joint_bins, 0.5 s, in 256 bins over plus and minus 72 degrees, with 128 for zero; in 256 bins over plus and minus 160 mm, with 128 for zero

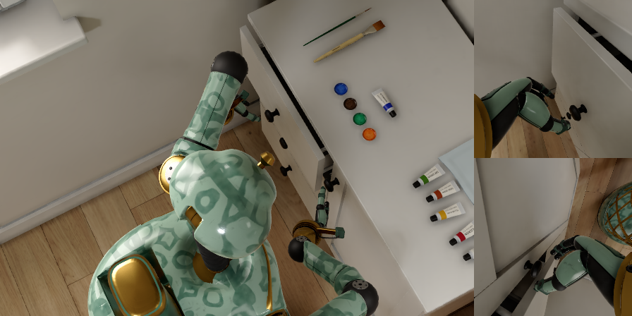R joints 63 -3 51 86 3 50 90, 355 117 663, 63 76 -16, 0 -21 -98, 57, tips 13 4 105, 18 75 106, 4 73 105. L joints 107 38 -26 117 -27 50 95, 304 385 695, 59 -36 -72, -1 -90 44, 34, tips 13 -8 105, 13 -73 106, 5 -37 62. Torso joints 593. Camera 13 -318 2451, 11 33 -94, 89 -46 -6

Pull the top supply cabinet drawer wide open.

128 121 129 111 135 117 124 134 128 133 128 128 123 128 128 122 128 115 121 143 116 142 122 127 85 128 125 128 128 131 128 128 128 128 128
